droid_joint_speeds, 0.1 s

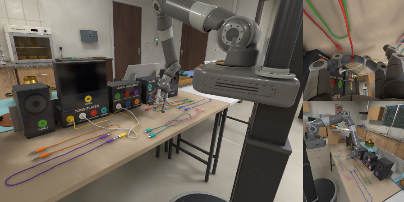R joints 11 63 -34 107 -79 -72 -45, 503 -192 60, 23 45 -86, -82 57 9, 4, tips 0 -18 158, 30 95 176, 0 9 161, -30 92 177. Torso joints 867. Base. Camera -7 718 437, 47 -82 -32, -86 -51 4

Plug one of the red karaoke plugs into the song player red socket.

[-0.03, -0.10, -0.03, 0.06, -0.05, -0.01, 0.04, 1.00, 0.000, 0.000, 0.000, 0.000, 0.000, 0.000, 0.000, 0.000, 0.000, 0.000, 0.000, 0.000, 0.000, 0.000, 0.000, 0.00]
